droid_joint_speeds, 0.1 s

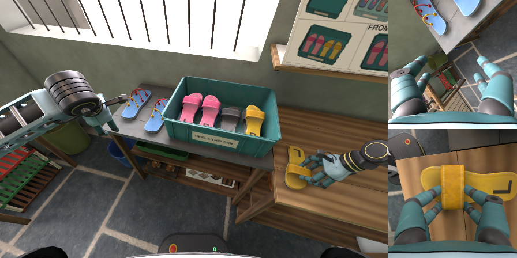R joints 55 98 -84 102 112 -53 14, 363 -442 41, 14 34 -93, 93 -38 0, 33, tips 18 -24 131, 19 25 131, -19 26 131, -19 -24 131. L joints 61 66 -54 130 -129 102 -99, 481 305 236, 50 30 -81, -70 -41 -59, 90, tips 19 53 131, 19 -53 131, -19 -52 131, -19 53 131. Torso joints 659. Base. Head 0 50. Camera 129 -1 594, 64 0 -77, 0 -100 0

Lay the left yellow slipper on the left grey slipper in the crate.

[0.09, 0.09, 0.14, 0.05, 0.02, -0.26, -0.03, 0.85, 0.000, 0.000, 0.000, 0.000, 0.000, 0.000, 0.000, 0.000, 0.000, 0.000, 0.000, 0.000, 0.00, 0.01, 0.00, 0.00, 0.00, 0.00, 0.00, 0.19, 0.000, 0.000, 0.000, 0.000, 0.000, 0.000, 0.000, 0.000, 0.000, 0.000, 0.000, 0.000, 0.000, 0.000, 0.000, 0.00, 0.00, 0.00]
